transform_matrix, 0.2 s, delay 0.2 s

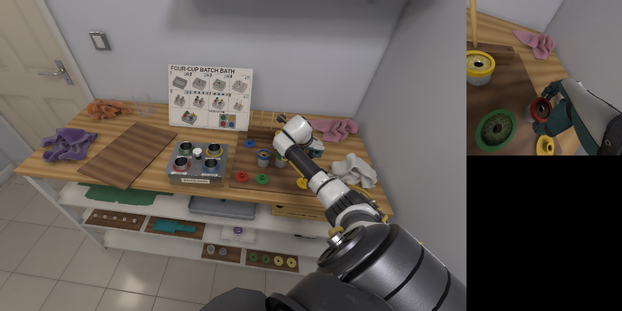R 371 -656 73, 0 0 -100, -13 -99 0, 58, tips 15 12 125, 24 86 125, 6 85 126, -10 40 65, -21 39 59. Base. Head -37 45. Camera 56 -56 695, 57 -43 -71, -60 -80 0
matrix: 0.992 -0.129 -0.002 0.371 -0.129 -0.992 0.005 -0.656 -0.002 -0.004 -1.000 0.073; gripper: 0.058; thumb: 0.015 0.012 0.125; index: 0.024 0.086 0.125; middle: 0.006 0.085 0.126; ring: -0.010 0.040 0.065; little: -0.021 0.039 0.059
base: 0.000 0.000 0.000
head: -0.648 0.779

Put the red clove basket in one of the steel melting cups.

matrix: 0.992 -0.129 0.000 0.371 -0.129 -0.992 0.004 -0.656 -0.001 -0.004 -1.000 0.072; gripper: 0.048; thumb: 0.015 0.016 0.125; index: 0.024 0.080 0.125; middle: 0.006 0.079 0.126; ring: -0.010 0.040 0.066; little: -0.022 0.039 0.059
